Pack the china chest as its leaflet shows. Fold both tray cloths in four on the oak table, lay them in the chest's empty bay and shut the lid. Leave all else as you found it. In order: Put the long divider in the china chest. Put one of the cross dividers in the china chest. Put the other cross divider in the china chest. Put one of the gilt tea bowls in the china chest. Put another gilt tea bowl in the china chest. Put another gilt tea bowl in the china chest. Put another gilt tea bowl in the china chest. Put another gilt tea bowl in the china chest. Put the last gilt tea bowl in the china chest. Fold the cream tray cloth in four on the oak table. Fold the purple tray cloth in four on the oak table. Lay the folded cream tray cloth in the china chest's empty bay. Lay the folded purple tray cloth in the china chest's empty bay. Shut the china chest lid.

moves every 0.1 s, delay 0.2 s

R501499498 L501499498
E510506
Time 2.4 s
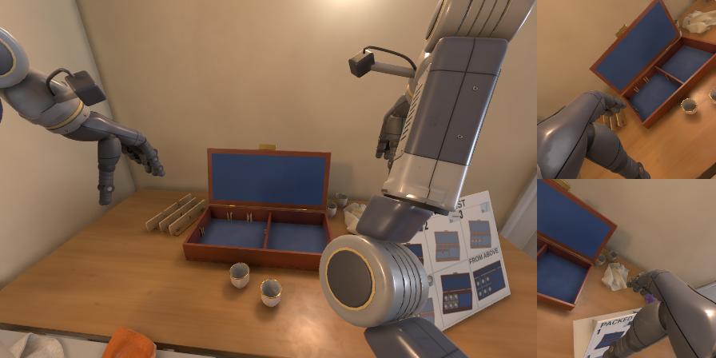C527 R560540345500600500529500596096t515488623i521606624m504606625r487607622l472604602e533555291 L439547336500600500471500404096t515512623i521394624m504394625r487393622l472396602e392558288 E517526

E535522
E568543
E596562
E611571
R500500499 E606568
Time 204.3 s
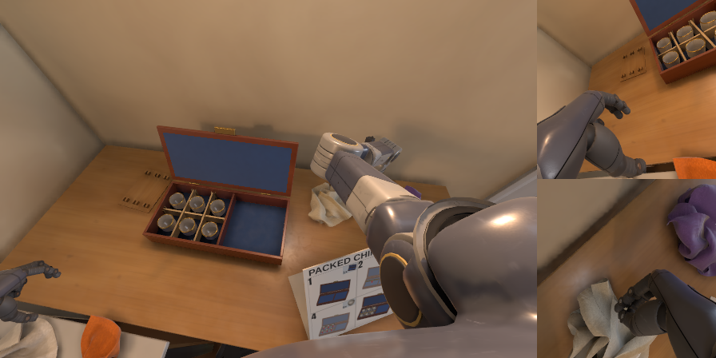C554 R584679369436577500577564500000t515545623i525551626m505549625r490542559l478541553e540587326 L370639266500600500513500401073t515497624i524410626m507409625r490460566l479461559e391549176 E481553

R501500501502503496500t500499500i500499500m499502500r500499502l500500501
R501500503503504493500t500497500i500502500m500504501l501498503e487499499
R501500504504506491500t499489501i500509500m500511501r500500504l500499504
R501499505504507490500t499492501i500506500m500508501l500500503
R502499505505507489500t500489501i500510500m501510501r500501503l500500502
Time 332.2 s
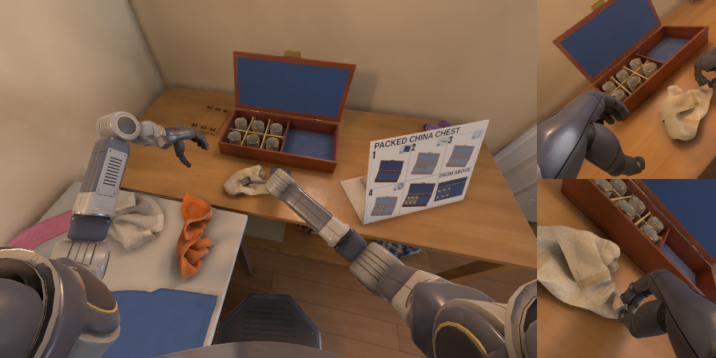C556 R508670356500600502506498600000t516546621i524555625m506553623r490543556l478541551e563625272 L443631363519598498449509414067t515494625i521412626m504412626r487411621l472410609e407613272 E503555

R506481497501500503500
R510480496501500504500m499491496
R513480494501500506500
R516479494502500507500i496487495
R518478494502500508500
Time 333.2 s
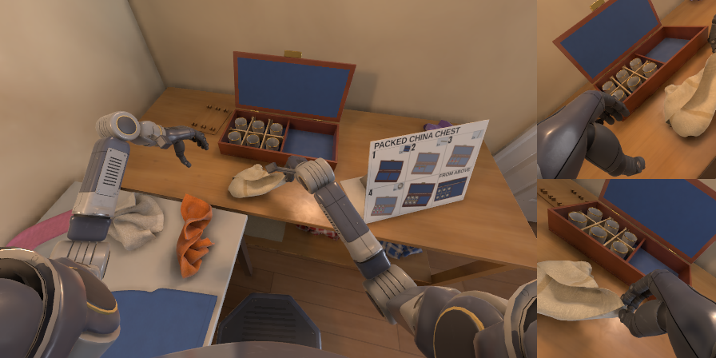C556 R520648352480598507508494600000t516546622i524555625m506552623r490543556l478541551e569629262 L443631363519598498449509414067t515494625i521412626m504412626r487411621l472410609e407613272 E503555

R515481494502500507500
R513485495501500506500
R509489496501500504500
R505493497i496487495
R503497498500500501500
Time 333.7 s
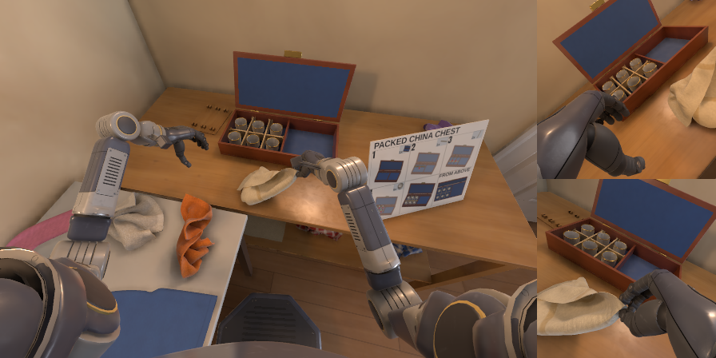C556 R527638349468594511508492599000t516547621i525554625m505551623r490543556l478541551e570631255 L443631363519598499449509414067t515494625i521412626m504412626r487411621l472410609e407613272 E503555

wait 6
R500500499
hold
hold
hold
Lt500501500i500498500
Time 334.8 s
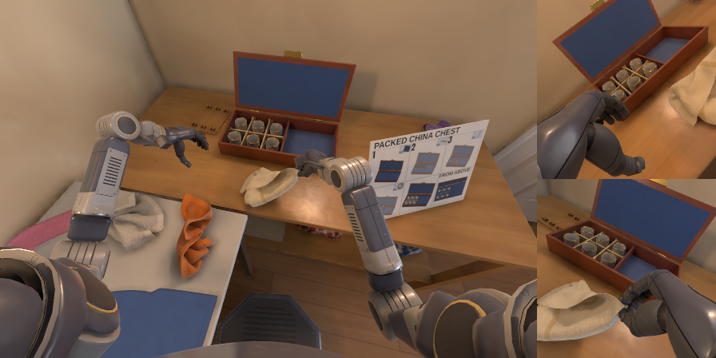C556 R528637348467594511508492599000t516547621i525553625m505551623r490543556l478541551e570631254 L443631363519598499449509414067t515494625i521412626m504412626r487411621l472410609e407613272 E503555

Lt500505500i501494500m500496500r500509499l500502501
Lt500511500i502490500m501490500r501528490l503522502
Lt501515499i502486499m502485500r502545467l507546487
Lt501513498i502490499m502485499r502538451l507548464
Li501492499r501519459l502528452
Lt500504499m500496500r501505479l501507463
Lr501501494l500500485
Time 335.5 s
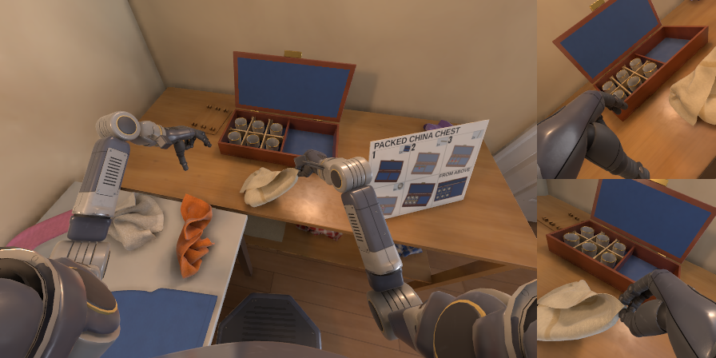C556 R528637348466594511508492599000t516547621i525553625m505551623r490543556l478541551e570631254 L443631363519598499449509414096t515510624i523397625m506396625r489459582l479460587e407613272 E503555

Lr501500498l500500495
Lr500500498l501500498
Lt500499500r500500498l500499498
L502500499r500500498
L503501499t500498501i500502501m500501500r500500498
L506503498500501501500t500497501m500502500
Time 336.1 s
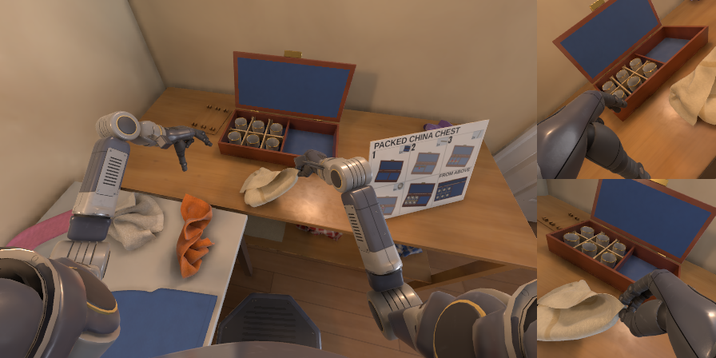C556 R528637348467594511508492599000t516547621i525553625m505551623r490543556l478541551e570631254 L443631363519598499449509414096t515513623i524394624m506394626r490460568l479461560e407613272 E503555

L509505498t500496502i500503501m500501500
L511507498501501502500i500504501m500504500
L513508498t500491502i500504501r500500499l501500499
L514509497500501502500t500497500i500503500l501500500
L514509497500501502500t500498500
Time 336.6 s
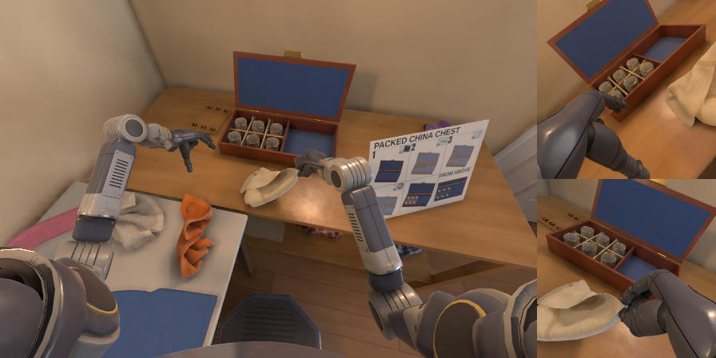C556 R528637348467594511508492599000t516547621i525553625m505551623r490543556l478541551e570631254 L446633363518598499448508415096t515508624i524398625m506396626r490460567l478461560e408614272 E503555

L514509498501501502500t500488501i500506501m500507500r500500498l500500499
L514509498501501502500t500498500i500503500m500504500r500500501l500500501
L514509498501501502500t500498500i500504500m500504500r500500501l500500501
L514509497501501502500t500501499m500505500r500500501l500500501e502501501
L514509497500501502500i500502499
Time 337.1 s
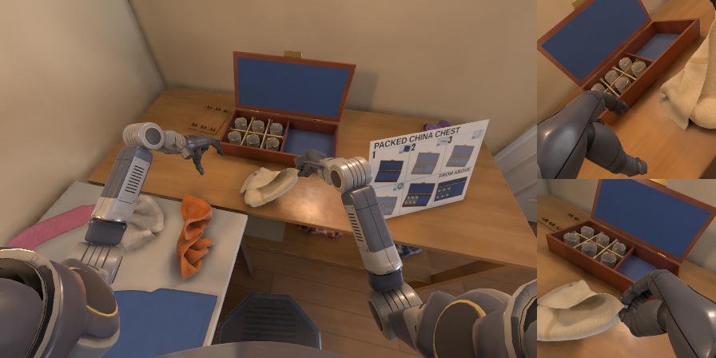C556 R528637348467594511508492599000t516547621i525553625m505551623r490543556l478541551e570631254 L453639362514599499446507416079t515497626i523404626m506403626r490460565l479461559e411616272 E503555

L513509498500501502500i500503500
L514509498501501502500t500497500i500504500m500505500
L514509498501501502500t500497500i500505500
L514509497501501502500t500496500m501505500
L513509497501501502500t500497500i500504500m501505500
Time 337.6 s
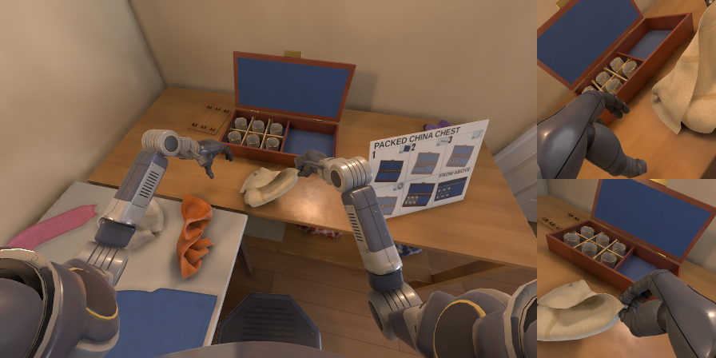C556 R528637348466594511508492599000t516547621i525553625m505551623r490543556l478541551e570631254 L461644361510599500444505417075t515498625i523408626m506408626r490460566l479461560e413618272 E503555

L514509498500501502500t500497500i500505500m500505500
L514509498500501502500t500496500m500505500
L513509498501501502500i500504500m500505500
L513509498501501502500t500496500i500505500m500505500
R500499499 L514509497501501502500t500491500m500505500
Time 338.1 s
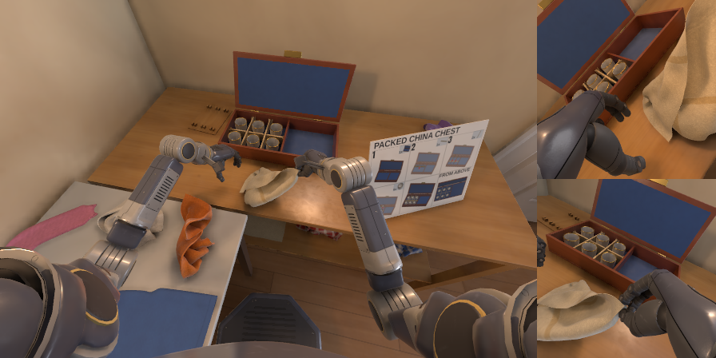C556 R528637348466594511508492599000t516547621i525553625m505551623r490543556l478541551e570631254 L468650360506600500443503418063t515493625i523415625m506416626r490460566l479461560e417619272 E503555

L514509497501501502500t500496500i500505500m500505500
L512508498t500496500i500505500m500505500
L511508498500500501500t500496500i500505500
L509506498500500502500
L506503498t500496500
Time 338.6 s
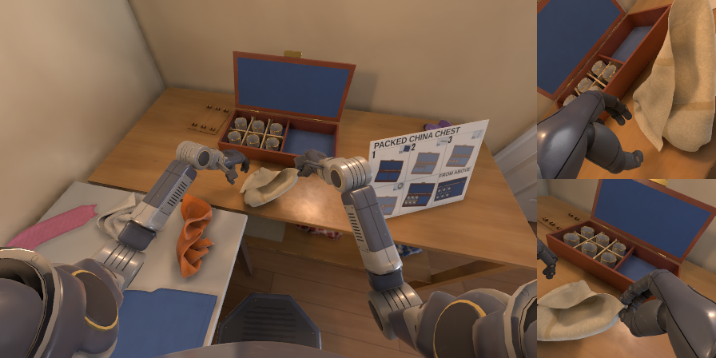C556 R528637349466594511508492599000t516547621i525553625m505551623r490543556l478541551e570631254 L475655360503600501441503419048t515486625i523422626m506424626r490460566l479461560e420621273 E503555

L503501499t500495499i500504499m500503499r500500499l500500499
Lt500488498i500507499m500506498r500500497l501500497
Lt500499500i501500500m500500499r500499500l501500500
Lm500498501r500500501l500500501
Li500496501
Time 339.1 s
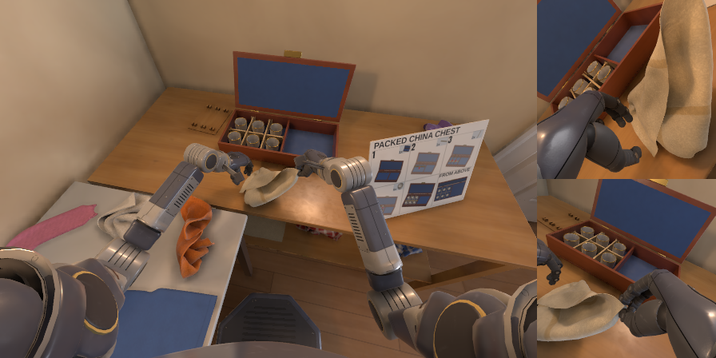C556 R528637349466594511508492599000t516547621i525553625m505551623r490543556l478541551e570631254 L478657360501600501441501419035t515478624i523428625m506428625r490460565l479461559e421621274 E503555

hold
hold
L499499499
hold
L500499499
hold
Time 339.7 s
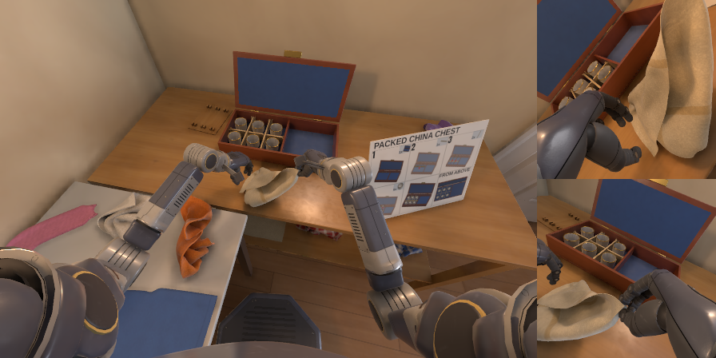C556 R528637349466594511508492599000t516547621i525553625m505551623r490543556l478541551e570631254 L478657360501600501441502419040t515480625i523426626m506426626r490460566l478461560e421621274 E503555

hold
L501504499500499500500i500501500m500501500
L501509499500497500500t500497500
L501514500500495500500t500498500i500502500m500502500
L501518501501493500500m500501500
L501518500501493500500t500494499i500504499m500504499r500500499l501500499e505504496
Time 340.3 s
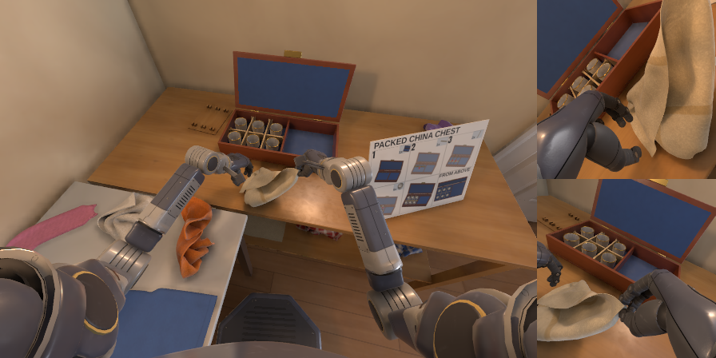C556 R528637349466594511508492599000t516547621i525553625m505551623r490543556l478541551e570631254 L478660360501600501444501417038t515479625i523427626m506427626r490460566l478461560e422622273 E503555

L502516500500494500500t500499500i500501500m500501500r500499500l501500500
L501513500500496500500i500501500m500501500r500499500
L501510499r500500501
L499508499
L500508498
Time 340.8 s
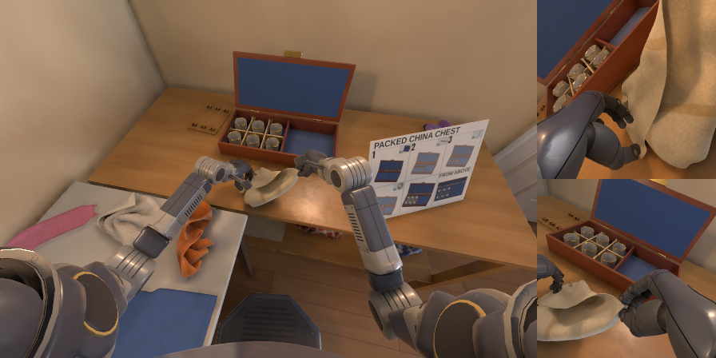C556 R528637349466594511508492599000t516547621i525553625m505551623r490543556l478541551e570631254 L479669360501600501452502412033t515477624i523429626m506429625r490459566l479461560e425624271 E503555

L500506499r500500499
L500504499
hold
L500500499
hold
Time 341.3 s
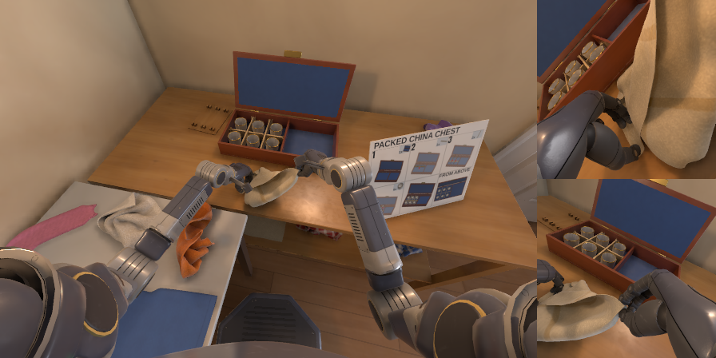C556 R528637349466594511508492599000t516547621i525553625m505551623r490543556l478541551e570631254 L478673360501600502452502412033t515477625i523429626m506429625r490460566l479461560e426625270 E503555

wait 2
Lt500499500i500501500m500501500
Lt500490498i500505499m500505499r500500499l500500499
Lt501482496i499509498m500508497r500500497l500500497
Lt502479494i499511498m500510497
Lt501487496i499507498r500500497l501500497
Lt501493498i500505499m500505499r500500497l501499497
Lt498514505i501495502m500496503r500500503l500500503
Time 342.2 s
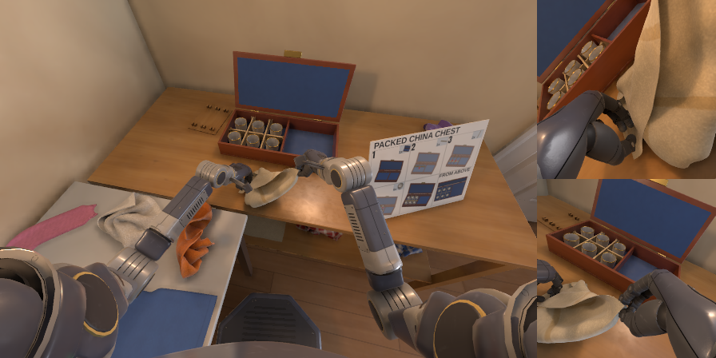C556 R528637349466594511508492599000t516547621i525553625m505551623r490543556l478541551e570631254 L478673360501600501452502412006t516459620i523439624m506438623r490460563l479461557e426625270 E503555

Lt499512504i501495502m500496502
Lt499511504i501495502m500496503
Lt500501500i500499500m500500501l500500501
Lt501490498i500505499m500505499r500500499l500500499
Lt502481494i499510497m499509496r500500497l500500497
Lt502479492i499510497m499510495l501500497
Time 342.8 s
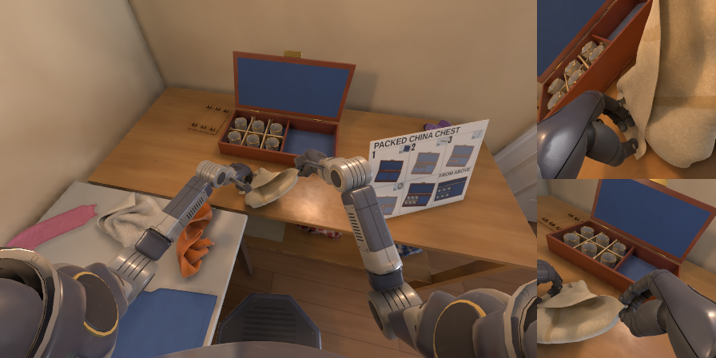C556 R528637349466594511508492599000t516547621i525553625m505551623r490543556l478541551e570631254 L478673360501600501452502412017t515468624i524436625m506436625r490460566l479461560e426625270 E503555

Lt501487495m500506497r500500497
Lt498515505i501495502m501494503r500500502l500500502
hold
hold
Ll500500501
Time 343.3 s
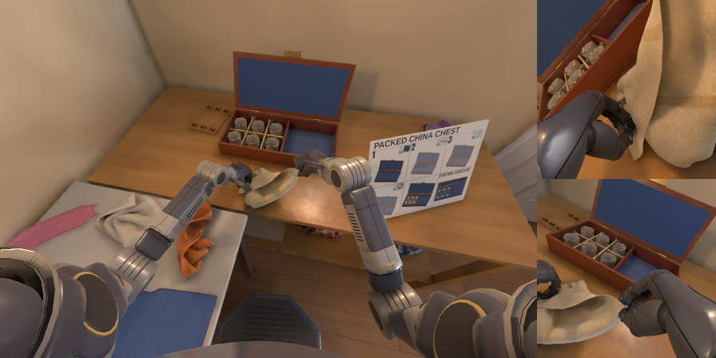C556 R528637349466594511508492599000t516547621i525553625m505551623r490543556l478541551e570631254 L478673360501600501452502412000t516453620i523443623m506444622r491460563l479461557e426625270 E503555

hold
Lt500495500i500504500m500504500
hold
Li500504500m500504500
Lt500495500i500504500m500504500
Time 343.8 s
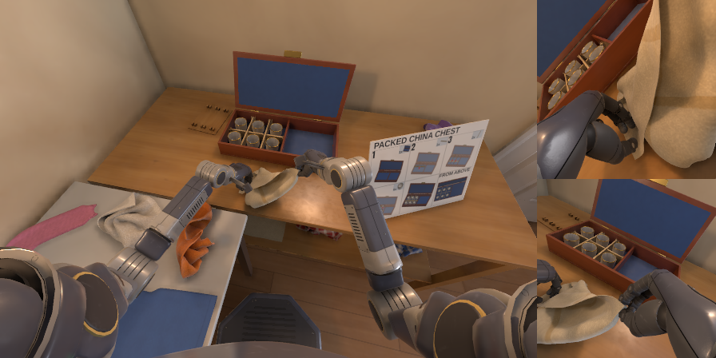C556 R528637349466594511508492599000t516547621i525553625m505551623r490543556l478541551e570631254 L478673360501600501452502412011t515466624i524440625m507440625r490460565l479461559e426625270 E503555

Li500504500m500504500
Lt500496500i500505500m500505500
Lt500495500i500505500m500505500
Lt500495500i500505500m500505500
Lt500495500i500505499m500505500
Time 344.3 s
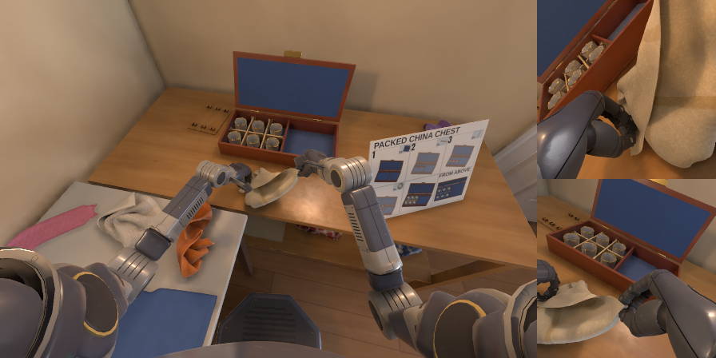C556 R528637349466594511508492599000t516547621i525553625m505551623r490543556l478541551e570631254 L478673360501600501452502412000t515459624i524446625m507447625r490460565l479461559e426625270 E503555

Lt500495499
Lt501490496i498505498m499505497
Lt502480492i497509497m498509495r500500497l501499498
Lt503472487i496512495m498513492
Ll501500497
Lr500500497l500500498
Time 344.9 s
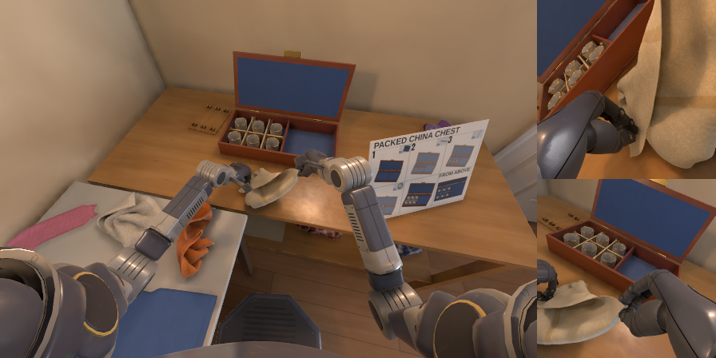C556 R528637349466594511508492599000t516547621i525553625m505551623r490543556l478541551e570631254 L478673360501600501452502412000t515456625i524451625m506450625r491460565l479461559e426625270 E503555

Lt503476489l500500498
Lr500500497l500500498
Lr499500497l500499498
Ll500499498
L500498499r500499497l500499498
L500496499501502500500r500499498l500499498
